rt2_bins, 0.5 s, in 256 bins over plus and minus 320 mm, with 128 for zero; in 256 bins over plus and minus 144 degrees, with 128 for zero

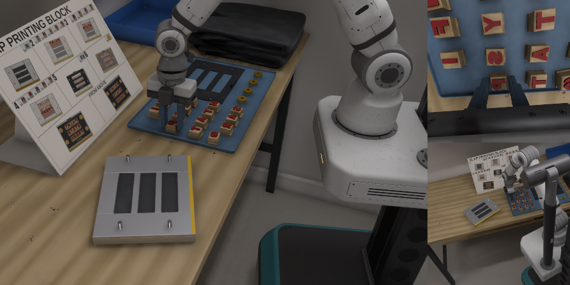R 546 58 29, 0 0 -100, -97 24 0, 32. Camera 397 988 655, 4 -81 -59, -100 -8 5

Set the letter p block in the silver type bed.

0 128 128 127 128 128 128 211
